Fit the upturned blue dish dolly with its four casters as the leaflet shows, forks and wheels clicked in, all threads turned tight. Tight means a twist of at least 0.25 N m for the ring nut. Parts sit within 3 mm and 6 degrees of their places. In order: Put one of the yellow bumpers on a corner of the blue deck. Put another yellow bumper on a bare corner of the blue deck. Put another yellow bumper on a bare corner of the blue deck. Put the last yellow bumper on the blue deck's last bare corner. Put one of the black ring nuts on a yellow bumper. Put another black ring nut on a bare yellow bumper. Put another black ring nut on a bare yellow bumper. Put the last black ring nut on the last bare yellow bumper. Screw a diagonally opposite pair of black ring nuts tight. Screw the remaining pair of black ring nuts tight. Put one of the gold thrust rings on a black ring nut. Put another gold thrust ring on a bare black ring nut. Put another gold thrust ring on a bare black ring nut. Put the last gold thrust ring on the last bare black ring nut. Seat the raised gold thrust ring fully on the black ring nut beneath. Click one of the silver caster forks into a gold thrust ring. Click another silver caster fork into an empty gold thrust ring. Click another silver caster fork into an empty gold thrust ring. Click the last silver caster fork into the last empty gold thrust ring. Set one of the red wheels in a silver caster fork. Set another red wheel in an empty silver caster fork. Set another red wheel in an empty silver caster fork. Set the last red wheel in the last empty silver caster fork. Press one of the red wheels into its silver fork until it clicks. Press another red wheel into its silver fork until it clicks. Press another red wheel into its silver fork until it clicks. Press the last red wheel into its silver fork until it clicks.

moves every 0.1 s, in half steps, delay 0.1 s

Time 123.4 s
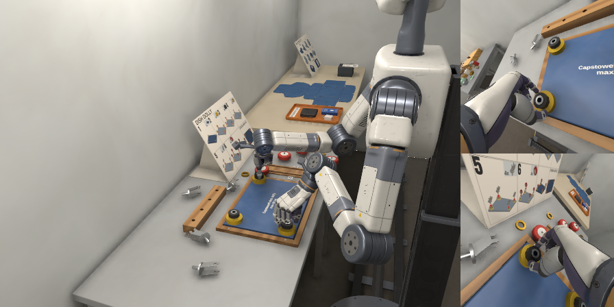C526 R520698605500600501507499600019t515524624i515571625m507545563r490543556l478542551e598661599 L537697520500600500596499530029t515483624i515423626m506456574r490460566l479461559e576663446

hold
L498502500
hold
hold
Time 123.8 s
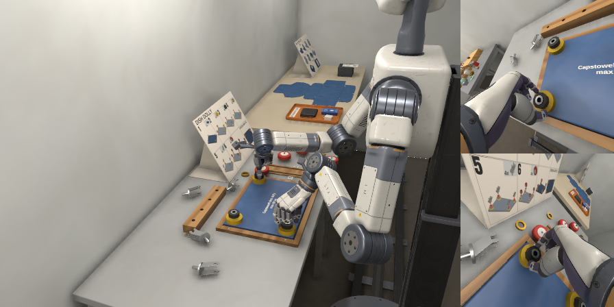C526 R520698605500600501507499600019t515524624i515571625m507545563r490543556l478542551e598661599 L537697520501600500596499529029t515483624i515423626m506456574r490460566l479461559e576663446

hold
R496496498498500500500t502509498i501491498 L500502500500504500500t500489500i500511500
R494496497498492502500t500501500i500499500 L500504500500516500500t500488500i500512500
R494496497498456502500t500498500i500502500 L500504500500552500500t500492500i500508500
R494498497500414502500t500496500i500503500e555506574 L500502500500590500500t500498499i501505499r500500499
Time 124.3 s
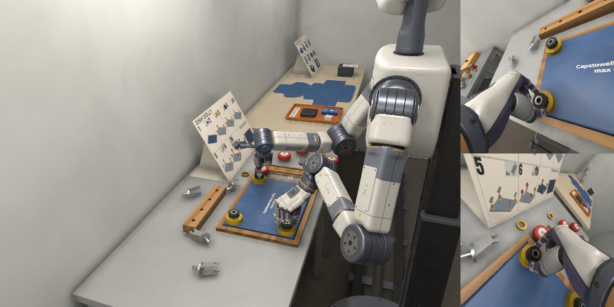C526 R519698605499600500498500600021t515523624i515572625m507545563r490543556l478542551e600661601 L537698520501600500599499517021t515478625i514428626m506456574r490460566l479461559e574660442

R500500498500386500500t501495500i501504500 L500502498500614500500t500492498i502511497m500500497r500500497l500500498
R502500498500382500500i500503500 L500500500500616500500t500485496i502515495l501500497e426392396
R502500500500406500500m500500501 L502498500502594500500i502514496m500500497r500500497
R502500500500434500500t500498500m500499505r500499502l500499501 L502498500502566500500t500482496i502518496m500500497r500500497l501499497
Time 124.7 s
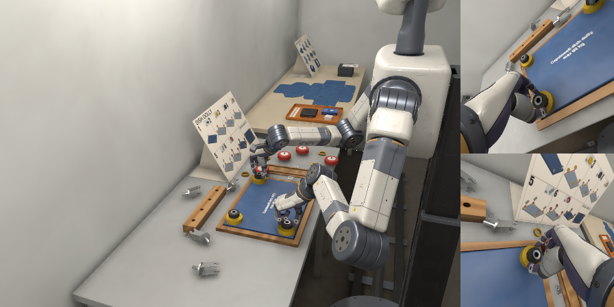C526 R519697605500600500438500579027t515518624i515576625m507545563r490543556l478542551e609661615 L537698520500600499589499455019t516477624i515430625m506456571r491460564l479461557e565648427

R500500498500454500500m500498507r500498506l501498505 L500498500502548500500m500500497
R500500498500460500500m500498508r500498505l500498504 L500498500502542500500m500500497r500500497l500500498
R500500500498460500500m499500506r500497505 L500498500500540500500i503518495m500500497r499500497l500500498
R502500502498456502500m499500504r500498503l501499503e517476548 L500498500500544498500
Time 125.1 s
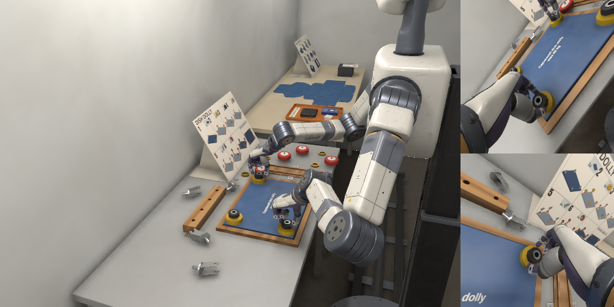C526 R519697604500600500417500555028t515517624i515576625m507543570r490541561l478539555e615658624 L537698520499600500570500428018t516476624i514430626m506456568r491460560l479460555e558637421

R500500502498438502500m500501503r500499503l501499503 L500500500500562498500m500500497r500499497l500499498
R500500500500418500500 L502500500500584498500
R500500502500406500500r500500502l500500502 L502500500500594500500m500500497r500499498l500499498
R502500502500408500500r500501501 L500500500500590500500
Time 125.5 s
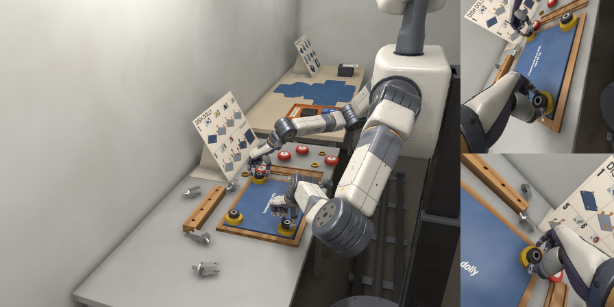C526 R519698604500600500400500506028t515517624i515576625m507544574r490539564l479538558e618649638 L537698520500600499524499403018t515476624i514430625m507456564r490459557l479459552e548625419

R502500502498414502500r500501501 L500498500500584500500
R500498500498430502500r500501501l500501501 L500498500500570500500m500499499r500499499l500499499e445460526
R498500500498452502500 L500498500500550498500
R498500500500466500500 L500498500500536498500
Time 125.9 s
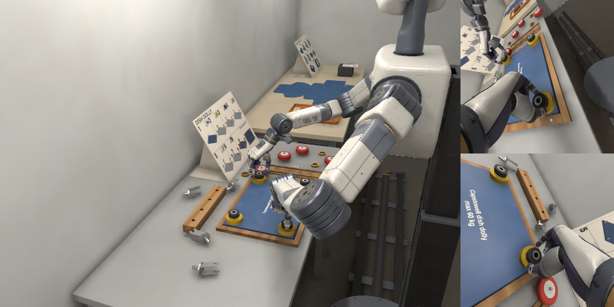C526 R519698605500600500408500460028t515517624i515576625m507544574r490540566l478539559e616640646 L537698520499600499479499402019t516477625i515430625m506455563r490458556l478458551e538617423

R500500500500470500500 L502498500500530500500
R500498500500472500500l501500500e485478512 L502498500500530500500
R500498500498472500500e480474514 L500498500500528500500
R500500500500472500500e478470514 L500498500500530500500
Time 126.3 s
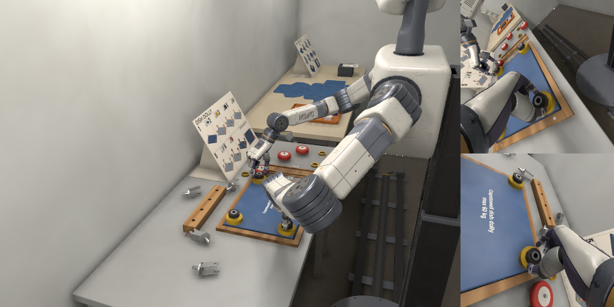C526 R519697604500600500417500444029t515517624i515576625m507544574r490540566l479539559e613636648 L537698520499600500460499408019t516477625i514430625m506455563r490458556l478458551e535617425

R500500500500472500500e479474512 L500498500500530500500
R500502500500462500500e471470509 L500498500500540500500
R502502500500436500500 L500498500500562500500t499482495r499499500
R500500502500412500500 L500498500498586500500
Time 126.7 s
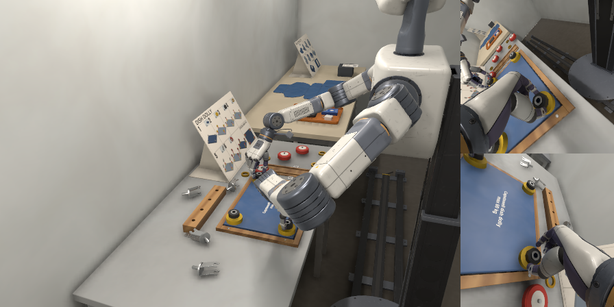C526 R519698604500600500431500428029t515517624i515576625m507544574r490540566l479539559e610632650 L537698520499600500442499419019t516477625i514430625m506455563r490458556l478458551e533617428

R498498500500394500500 L500498500498606500500
R498498498498384500500 L500498500498616500500e450512591
R500498498500380500500 L500498500500620500500
R500500498500378500500 L500498500500622500500
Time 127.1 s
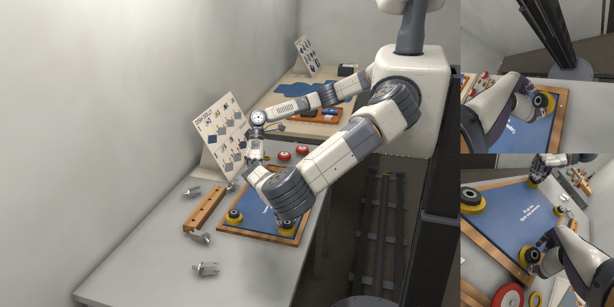C526 R519698605500600500493500400029t515517624i515576625m507544574r490540566l479539559e596630644 L537698520499600500403499475019t515477624i514430625m506455563r490457556l478458551e526620441

R500498500500378502500 L500498500498622500500e461498601
R500500498500378500500 L502498502498622502500
R502500500502378500500 L502498502498622502500e466478597
R502500500502378500500e431470424 L502498500500622502500
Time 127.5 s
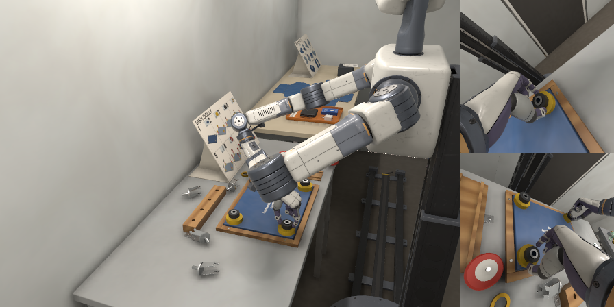C526 R519698604499600499566499425029t515517624i515576625m507544574r490540566l479539559e577626630 L537698520499600501414499551019t516477624i515430625m506455563r490457556l478458551e519620459

R502500502504376500500 L500498500500624502500
R500500502504382500500 L502498500498622502500
R500500500502418500500 L502498502498622502500e488476561
L502498502500618502500
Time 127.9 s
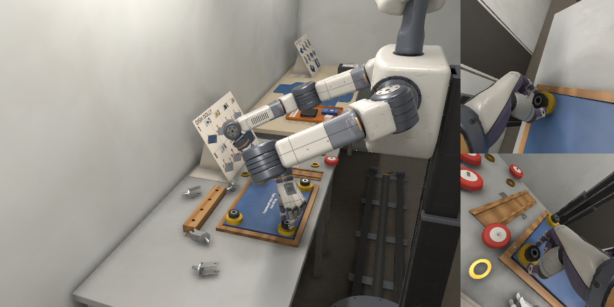C526 R519697604500600499600500493029t515517624i515576625m507544574r490540566l479539559e567622618 L537698520500600501477499597019t516477624i515430625m506455563r490457556l478458551e515617474

L502498502500584500500
L502498500500540500500
hold
hold
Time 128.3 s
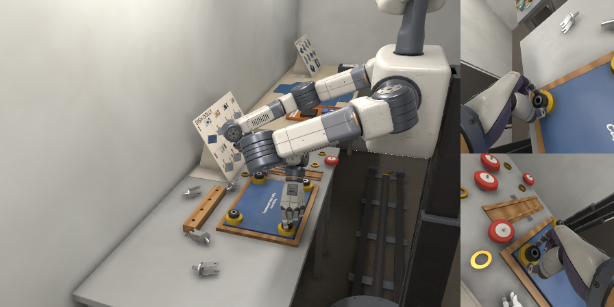C526 R519697605500600499600500502029t515517624i515576625m507544574r490540566l479539559e566621617 L537698520500600501524499597019t516476624i515430625m506455563r490457556l478458551e513613481

hold
hold
R502500500500498500500 L502496500
Lt498483495
hold
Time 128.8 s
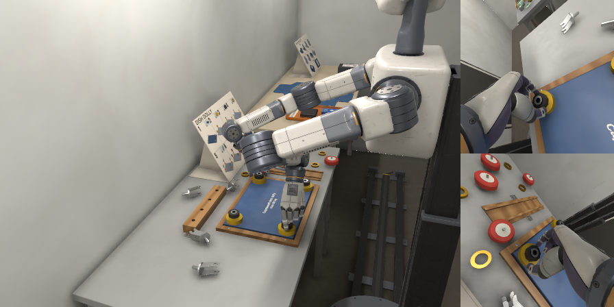C526 R519698605500600499600500502029t515517624i515576625m507544574r490540566l479539559e566621617 L537698520500600501524499597019t516476624i515430625m506455563r490457556l478458551e513613481

L504496498
hold
hold
R502500500500506500500t499505500i500495500 L504494500t498486497i502514497e497490508
R504500500500516500500t499512500i500488500 L504494500498500500500t500495499i501505499e497486514
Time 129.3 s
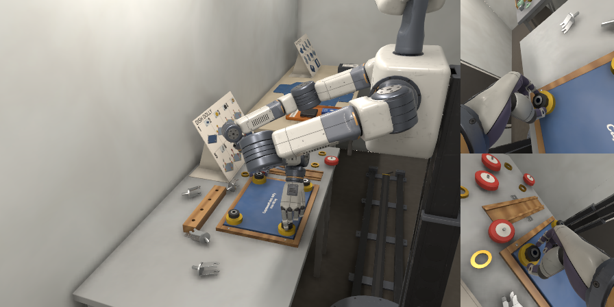C526 R519698605500600499600500502029t515517624i515576625m507544574r490540566l479539559e566621617 L537698520500600501523499597019t515477624i515430625m506455563r490457556l478458551e513613481

R504502500500550502500 Lt500501500i500499500e497488512
R504500500500586502500t501500500i500499500 L504494500498494500500t500503500i500497500
R502502500500610500500t501504499i501494498m500500498r500500498l500500499 L502496500500456500500t499505500i499495500e499498492
R500502500498616500500t502512497i502488497m500500497r500500497l500500497e550520562 L500498500500414500500t499506500i500494500m500501505r500501504l500501501
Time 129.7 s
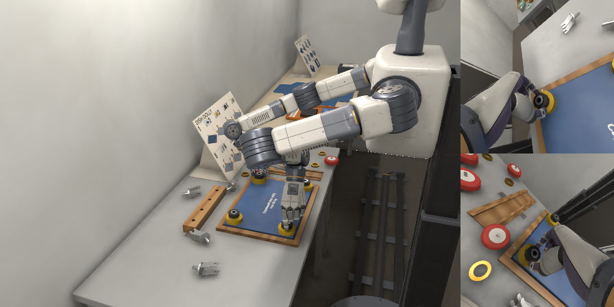C526 R519698605499600500596501474020t514522625i515571626m507544574r490540566l479539559e568622620 L538697520500600500523500597022t516478624i515428626m506455563r490457556l478458551e513611483

R500500502498618500500t503516496i502487496 L498500500500384500500t500504500i500496500m500502507l501502505
R502500502498618500500t503519495i502484496m500500497r500500497 L498500500500378500500t500502500m500501509r500502507l500502504
R504500502498618500500m500500497r500500497l501501498e594526584 L500500500500376500500l501502506
R504498500500616500500t504518496m500500497l501501498 L500500500502378500500m500499504r500499503
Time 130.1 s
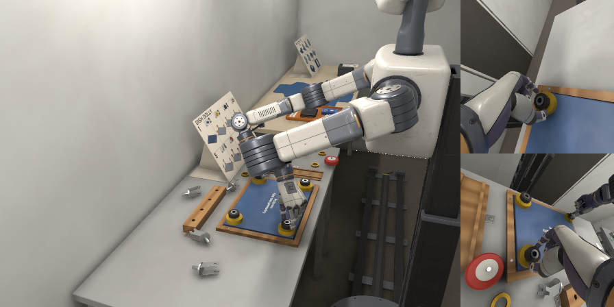C526 R519698605499600500551500414019t513522624i516570625m507544571r490540563l479539557e580627632 L537697520500600500458500591028t515483624i515423626m506457569r490459560l478460554e514614475

R504498500500616500500m500500497r500500497l501501498 L500500498502380500500m500500503r500500502l501501504
R504500498498616500500m500500497l500500498 L500500498500380500500r500500502
R504500498498612502500m500500497r500501497l500500498 L502500498500384500500r500501502
R506500497498606502500 L502500498500390500500e532498407
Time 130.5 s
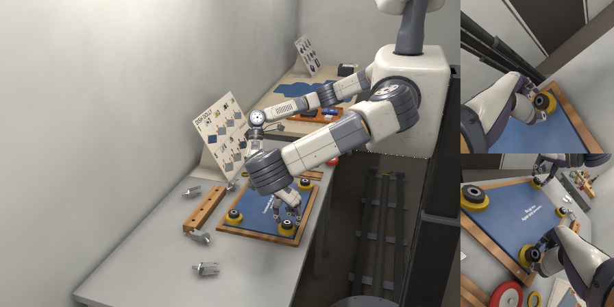C526 R519698605500600501477501403019t513523624i515570625m507544567r490540560l479540554e598631645 L537697520500600500406500533029t515484624i515423626m506457574r490459564l479461559e518617459

R506500497500600500500t506518496m500500497r500501498l500501498 L502500498502398500500
R507500495500594500500 L500500500502402502500
R505500494500588500500e544524499 L502500498502408502500
R505500492500588502500t506517496m500501499r500501499l500501499 L502498498502406502500
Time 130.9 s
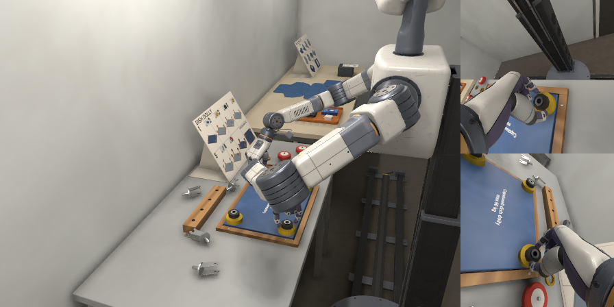C526 R519698606500600501418501443019t513524624i515570625m507544564r490541557l478541552e612632651 L537697520500600499409500457029t515484624i515423626m506457574r490459566l479461559e526617438

R505500492500594502500 L502500498502402500500
R503498492500594502500 L502500498502402500500
R501498492500592500500r499501499 L502500498500406500500
R501498492500588500500 L502500500500410500500e556520450
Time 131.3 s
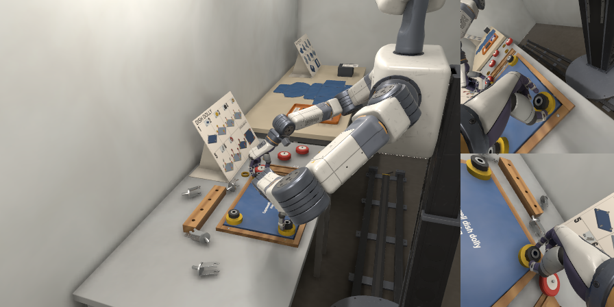C526 R519698606500600500400500493019t513524624i515571625m507545563r490542556l478542551e617641646 L537697520500600499446499416029t515484624i515423626m506457574r490459566l479461559e532615428

R501498492500586500500 L502500500502412500500e571542451
R501498492502584500500 L502500498502412500500e579554458
R499498492502584500500 L500500498500412500500
R499498492502590500500 L500500500500406500500
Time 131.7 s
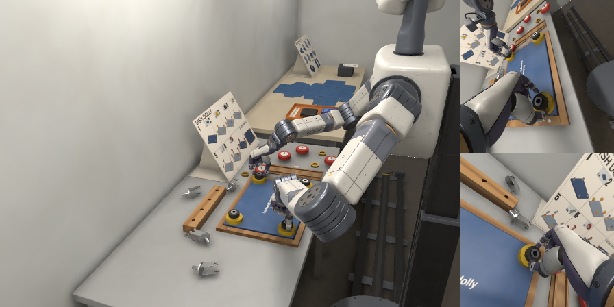C526 R519698606500600500412500548019t514524624i515571625m507545563r490542556l478542551e615651634 L538697520500600500501500400029t515484624i515423626m506457574r490459566l479461559e543620420

R497498494500594500500e447532412 L498500500500400502500
R497498494500602498500 L498500500500392502500
R497498494500608498500 L498502500500384502500
R497498494502584498500 L498502500500378502500
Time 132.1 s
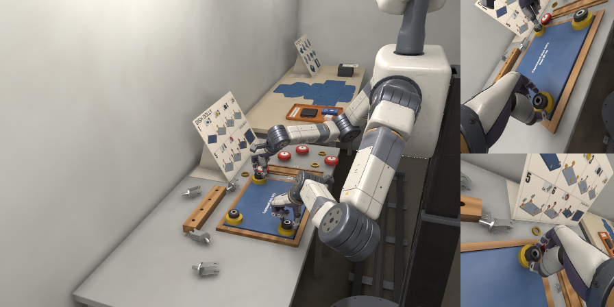C526 R520698605500600499464501593019t514524624i515571625m507545563r490542556l478542551e603659613 L538697520500600500568500427029t515484624i515423626m506457574r490459566l479461559e560638421

R497498494502544498500 L498502500500376502500
L500500500498376500500e578616615
L502500500498376500500
L502502500498408500500
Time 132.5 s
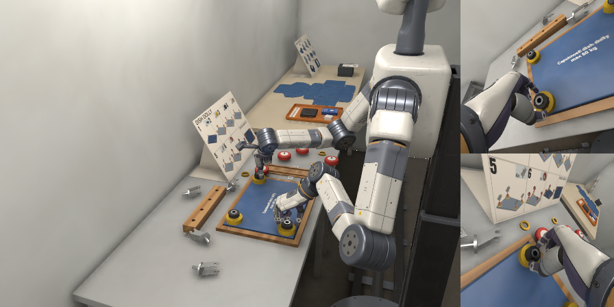C526 R520698605500600500492500600019t515524624i515571625m507545563r490542556l478542551e599659608 L537697520500600501600500498029t515484624i515423626m506457574r490459566l479461559e575659439

L504502500498450498500
hold
hold
L500502500
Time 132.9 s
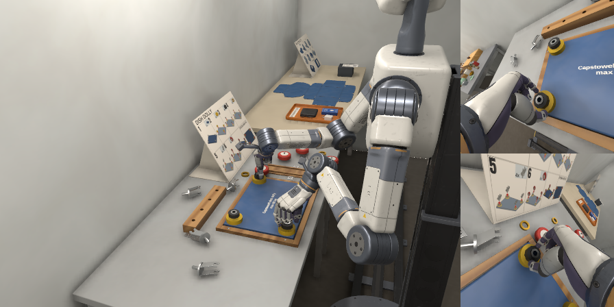C526 R520698605501600500492500600019t515524624i515571625m507545563r490542556l478542551e599659608 L538697520500600501596500530029t515484624i515423626m506457574r490459566l479461559e579664446

L500502500498500500500
R494498495t503511498i501489498 L498502500498502500500t500491500i500509500
R492498495500500502500t500503500i500497500 L496506502500506500500t500488500i500513500
R491498493500486502500t500498500i500502500 L496508502500522500500t500488500
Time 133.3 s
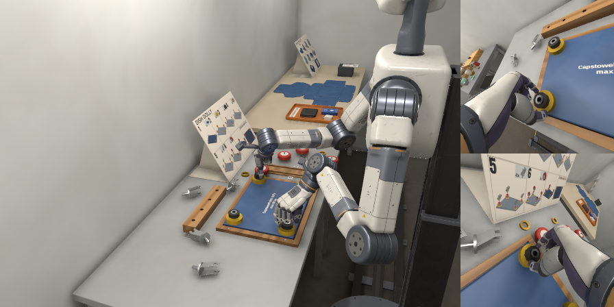C526 R520698605501600500492500600019t515524624i515571625m507545563r490542556l478542551e599659608 L538697520500600500596500529027t515483625i515424626m506457574r490459566l479461559e579664447

R490498495500448502500t501496500i501503500e525494547 L498506502500560500500t500499499i501503499m500500499e463458432
R494498495500408500500t502494500i501504500m500500501r500500501l500500501e549488586 L498504500500596500500t501493498i502509497m500500497r500500498l500499498
R498500500500386500500i501504500m500499505r500500503l501498503 L498504500500618498500t502486496i503515495r500500497l501500497
R502500498500390500500t500496500i500502500m500500506r500499504l501497504 L502502500500614498500t501484496m500500497
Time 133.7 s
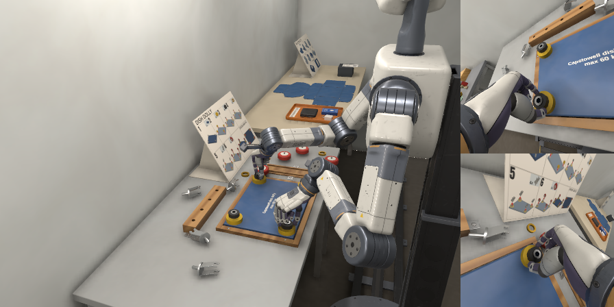C526 R518698604499600500464500593025t515520624i515575626m507545563r490542556l478542551e603658615 L537698520499600500600501496021t515479624i515429625m507457573r490459565l479461559e573657436

R502500500500416500500m500500506r500498507l500499503 L502500500500588498500t501481495i502515496m500500497r500500497l501499497
R502498500500440500500m500500506r500500504l500499502e528474555 L502500500502560498500t501482496m500500497r500500497l501499497
R500500500500456502500r500500504l500500502 L500500500502544498500i502517496m500500497
R500500500500460502500m500499504r500500502 L500500500502540500500m500500497r500499497l500500498
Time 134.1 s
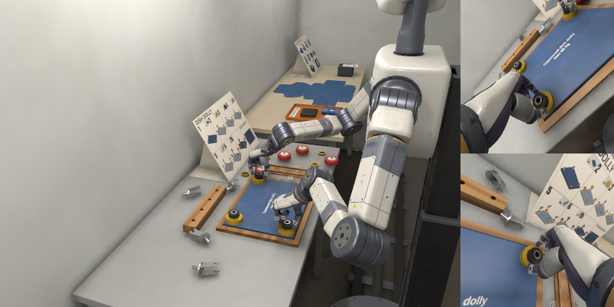C526 R519698604500600500419500558029t515517624i515577626m507545570r490541562l478540555e612654630 L537698520500600499580499440019t515477624i515430625m507457569r490459561l479460555e562641422

R500500500500460500500r500500502l501500502 L500500500500540500500
R500498500500454500500r500500502 L500500500500548500500m500500497r500499497l500500498
R500500500500436500500l500500502 L502502500500568498500
R500500502500418500500r500499501l500500502e507442563 L502502500500588498500
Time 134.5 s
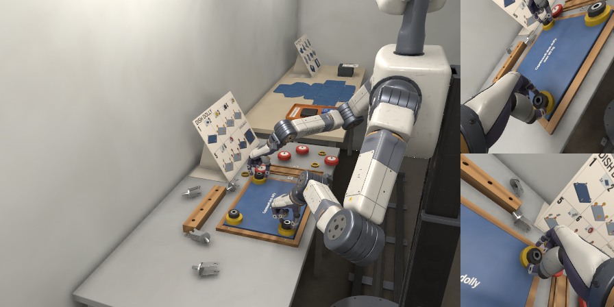C526 R519698604500600501404500529029t515517624i515577626m507544574r490541565l479540557e616648639 L537698520500600499556499417019t515477624i514429625m507457566r490459558l479460553e555631418

R500500502500408500500 L500502500500594498500m500499498r500499498l500499499
R500500502498410500500 L500502500500592498500
R500502500498414500500 L500500500500588498500e431452529
R500500500498416500500 L500502500500588498500
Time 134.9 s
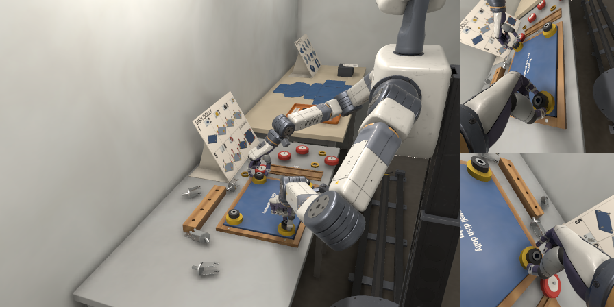C526 R519698604500600501402500479029t515517624i515577626m507543574r490540566l478540559e615638647 L537698520500600499507499400020t515477624i514430625m507456564r490458556l478460551e545622419

R500500502500414500500e458452518 L500500500500590498500t502483496m500499499r500499500l500499500
R498498502500410500500 L500500500500594498500
R498498500498408500500 L500500500500596498500
R498498498498404500500 L502500500500600498500
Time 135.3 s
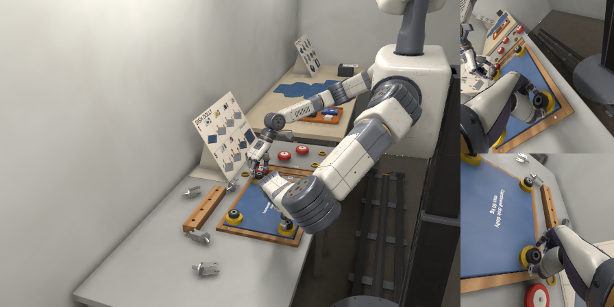C526 R519698605500600501434501425029t515516624i515577626m507543574r490540566l478540559e605629650 L537698520500600499444499417020t516477624i514429625m507455562r490457556l478458551e533619430

R500498498498394500500 L502500500500610500500
R498500498500386500500 L502500500500618500500e450512593
R498500498500382500500 L500500500500622500500
R500500498500380500500 L500500500498622498500
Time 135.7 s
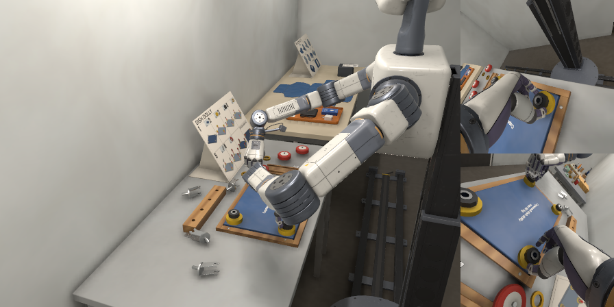C526 R519698605500600500487500401029t515516624i515577626m507544574r490540566l478540559e595629644 L537698520500600499406499465020t516477624i514430625m507455562r490457556l478458551e527622441

R502500498500380500500e400472421 L500500500498622500500
R500500500502380500500 L500500500498622500500e463488601
R500498502502382500500 L500500500500622500500
R500498500504382500500 L500500500498622500500e475480586
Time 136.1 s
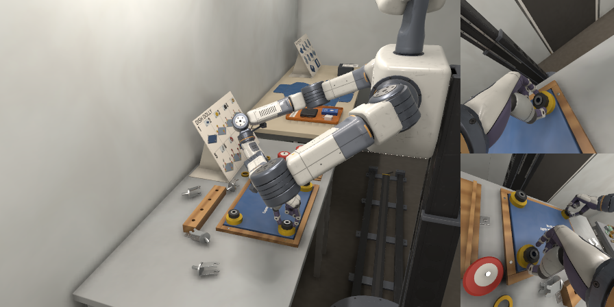C526 R519698604499600499561500421029t515516624i515577626m507544574r490540566l478540559e576625630 L537698520500600499410500543020t516477624i514429625m507455562r490457556l478458551e519622460

R502500500504382500500 L500500500500620500500
R500500500504384500500e465478454 L500500500500622500500e480466574
R500502502502418498500 L500500500500622500500e478452572
L500500500498616500500
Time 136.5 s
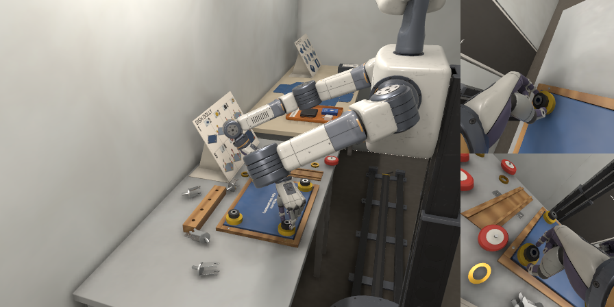C526 R519698604499600499600501493029t515516624i515577626m507544574r490540566l478540559e565620617 L537698520499600500478500598020t516477624i514429625m507455562r490457556l478458551e514615478

L500500500498580500500t500483496
hold
L500500500500508500500
hold
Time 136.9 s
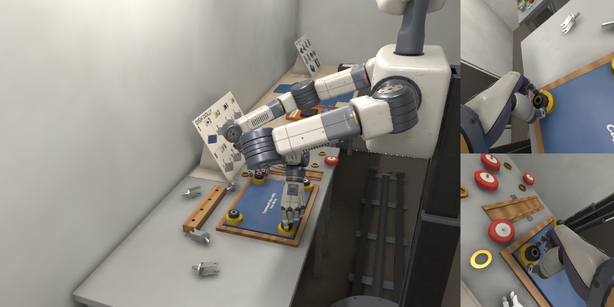C526 R519698605500600500600500502029t515516624i515577626m507544574r490540566l478540559e565620617 L537698520499600500524501597020t515477624i514429625m507455562r490457556l478458551e513612483

hold
hold
R500500500
L498502500
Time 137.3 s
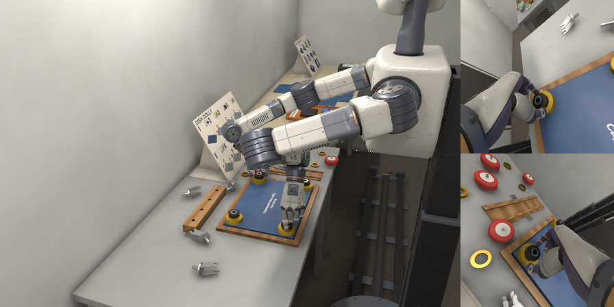C526 R519698604500600500600500501029t515516624i515577626m507544574r490540566l478540559e565620617 L537698520499600500524501597020t515477624i514429625m507455562r490457556l478458551e513612483

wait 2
R502502502500504500500t500505500i500495500 L500500500500500498500t501486497i503514497
R504504502500514500500t500512500i500488500 L500500500500492498500t500495499i501505499
R504504502500550500500i500488500 L500500500500456498500t500501500i500499500
R502502502500586502500t500500499i501498499 L500500500500414500500t500503500i499497500
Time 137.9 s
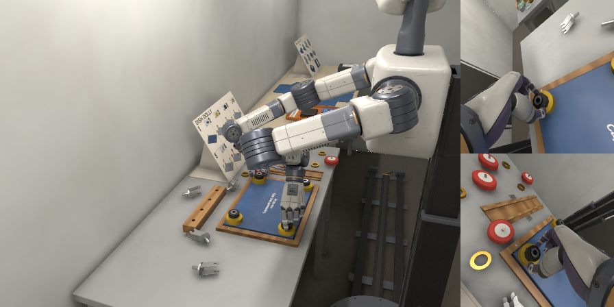C526 R519698605500600500600500495021t515522624i515572626m507543574r490540566l478540559e566621618 L537698520500600500520500598021t514478624i515429625m507455562r490457556l478458551e513612482

R500500502500610500500t501504499i501494498m500500498r500500499l501500499e535514548 L500500500500386500500t501505500i499495500
R502500504500616500500t503512497i502489496m500500497r500500497l501500497 L500500500500378500500e508516441
R502500502498618500500t504516497i501486497 L500500500500378500500m500500501r500500501l500500501
R502500504498618500500t505518496i502485497m500500497r500500497 L500500500500378500500m500501505r500502503l501502503
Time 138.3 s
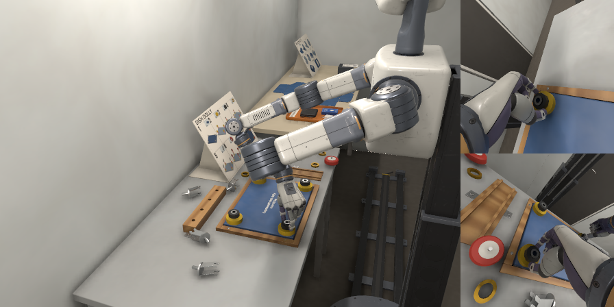C526 R519698604499600501580501440020t513522624i515570625m507544573r490540565l479540558e571623625 L537698520500600500459500591027t515482624i514425625m507455562r490457556l478458551e514616475

R504498502498618500500t505518496m500500497r500500497l501500498e592522584 L502500498500378500500i501499500m500502507l501502505
R504498502498618500500m500500497l501501498 L502500498500378500500m500502507r500502506l500501503
R506500501498620500500t506518496m500500497r500500497l500501498 L502498500502378500500m500501507l500500502e529500400
R506500501498618500500m500500497r500501497l500500498e600508567 L502498500502380500500l500500502
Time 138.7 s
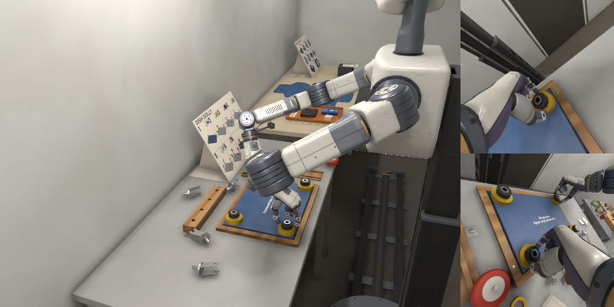C526 R518698605500600501506501400019t512522624i516569625m507544569r490540561l479540555e592628643 L537698520500600499403500524028t515483624i515423625m507457570r490459561l478460555e519618454

R508498499498608500500 L502498498502388500500r500500502
R508500497498598500500t507518496m500500497r500501497l500501498 L502500498500396500500r500500502
R507500495500590500500e559502528 L502500498500406500500m500499501l500500502
R507500495500586500500 L502500500502412502500r500500502
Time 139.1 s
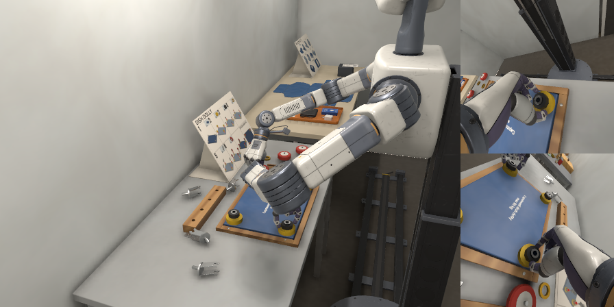C526 R518698606500600500441500419019t513523624i515570626m507544565r490541558l478541553e606628651 L537698520501600499412500453028t515483624i515423625m507457573r490460564l478460557e526617438

R507500493500582500500m500501498r500501499l500501499 L502498498502416502500
R507500493498580500500 L502498498502416502500l501500501e532480447
R505500490498582500500 L502500498500414500500
R503500490500584502500t508517496r499501499 L504500500500414500500e547510453
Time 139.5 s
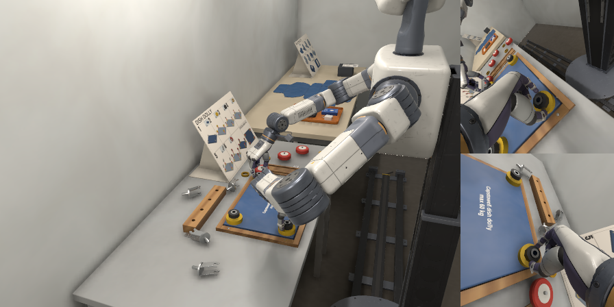C526 R519698606500600500411500455019t513523624i515570626m507544563r490542557l478542551e611629652 L537698520500600499445499416028t515483624i515423625m507456574r490460566l478460559e531615429

R503498490500584502500 L504500500500414498500e567540453
R503498490500584502500 L502500498500412500500e579556456
R501498490500586500500 L500500496500410500500
R499498488500588500500 L498500498500408502500
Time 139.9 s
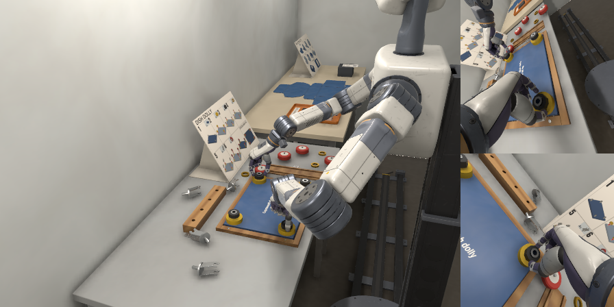C526 R519698606500600500400500509019t514523624i515570626m507545563r489542556l478542551e615639646 L537698520501600499499499400028t515483624i515423625m507456574r490459566l479460559e542620421

R497498490500594500500 L498500500500402502500
R497498490500600500500 L496502500500394502500
R495498489500608500500 L496502500500384502500
R495498491500616500500 L496502500500376502500
